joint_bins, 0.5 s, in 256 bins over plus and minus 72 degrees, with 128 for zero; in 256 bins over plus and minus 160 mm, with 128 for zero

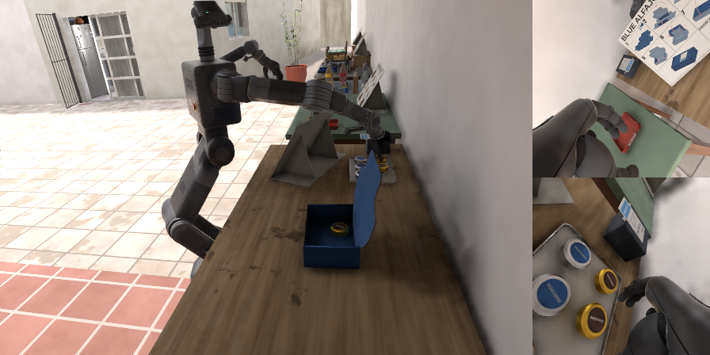R joints 84 49 -114 65 109 -21 -45, 616 -368 81, 23 -24 -94, 71 71 -1, 77, tips 15 1 124, 23 93 126, 6 93 125, -10 40 66, -21 39 60. L joints 65 75 -43 116 92 -73 -22, 428 312 341, 22 14 -97, -57 82 0, 44, tips 15 -17 124, 23 -76 125, 6 -76 125, -10 -40 67, -21 -39 59. Torso joints 343. Base. Camera -364 -1472 664, 33 85 -42, 91 -40 -8

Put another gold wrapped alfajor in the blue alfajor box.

126 124 129 123 131 128 125 204 128 128 128 128 128 128 128 128 128 128 128 128 128 128 128 128 128 128 128 128 128 128 117 128 128 128 128 128 128 128 128 128 128 128 128 128 128 128 128 128 128 128
